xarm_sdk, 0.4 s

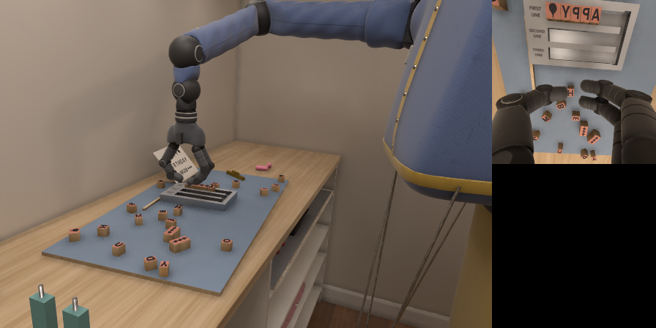R 698 -95 98, 0 0 -100, -100 6 0, 18, tips 0 -21 159, 15 19 160, -15 19 160. Base. Camera 328 868 455, 19 -94 -28, -98 -21 5
arm.set_servo_cartesian([697.8, -94.5, 97.7, 179.8, 0.1, -93.4])
arm.set_gripper_position(99)
arm.move_thumb(0.0, -21.0, 159.0)
arm.move_index(15.2, 19.2, 160.0)
arm.move_middle(-15.2, 19.3, 160.3)
base.move(0.0, 0.0, 0.0)

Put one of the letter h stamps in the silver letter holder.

arm.set_servo_cartesian([709.4, -57.6, 71.5, 180.1, 0.3, -93.3])
arm.set_gripper_position(101)
arm.move_thumb(0.0, -21.5, 159.1)
arm.move_index(15.2, 19.7, 160.0)
arm.move_middle(-15.2, 19.6, 160.3)
base.move(-0.1, -0.1, 0.0)
